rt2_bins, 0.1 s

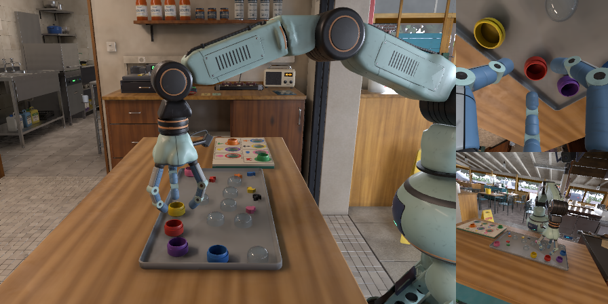R 530 402 72, 0 0 -100, -61 79 0, 51, tips 0 -34 146, 29 17 146, -29 17 146. Base. Camera 177 991 389, 36 -89 -30, -93 -37 -1

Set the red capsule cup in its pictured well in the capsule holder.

0 128 131 123 129 128 130 163 128 128 128 128 128 128 128 128 128 128 128 128
